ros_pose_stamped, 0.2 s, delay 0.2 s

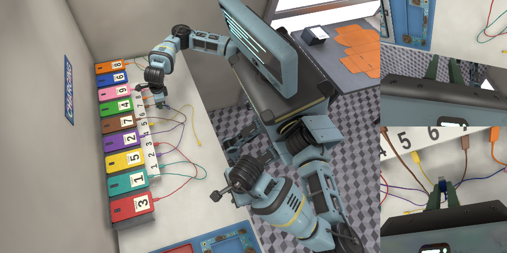R 511 -213 949, 0 1 -100, -2 -100 -1, 15. L 370 343 1093, 1 2 -100, -2 -100 -2, 23. Base. Camera 566 494 1857, -15 -51 -85, -96 29 0
right_pose: {position: {x: 0.5115, y: -0.2126, z: 0.9486}, orientation: {x: -1.000, y: 0.011, z: 0.001, w: 0.007}}
right_gripper: {position: 0.0148}
left_pose: {position: {x: 0.3701, y: 0.3427, z: 1.0927}, orientation: {x: -1.000, y: 0.012, z: -0.006, w: 0.008}}
left_gripper: {position: 0.0232}
base: {forward: 0.0000, left: 0.0000, turn_left: 0.000}

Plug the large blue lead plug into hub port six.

right_pose: {position: {x: 0.5542, y: -0.2107, z: 0.8910}, orientation: {x: -1.000, y: 0.006, z: -0.002, w: 0.006}}
right_gripper: {position: 0.0000}
left_pose: {position: {x: 0.3702, y: 0.3424, z: 1.0921}, orientation: {x: -1.000, y: 0.011, z: -0.005, w: 0.008}}
base: {forward: 0.0001, left: 0.0000, turn_left: 0.000}
